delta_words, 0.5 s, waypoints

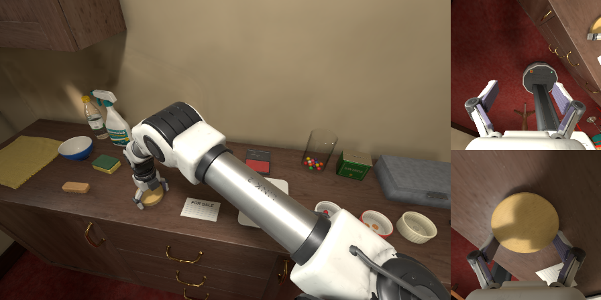R -260 652 475, 0 100 0, 66 0 75, 95. L -491 356 195, 0 100 0, 83 0 56, 96. Camera 663, 0 66 75, 100 0 0

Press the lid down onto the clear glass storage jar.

R right 31 up 62 away 8 cw 1 close 10 L right 0 tipaway 0
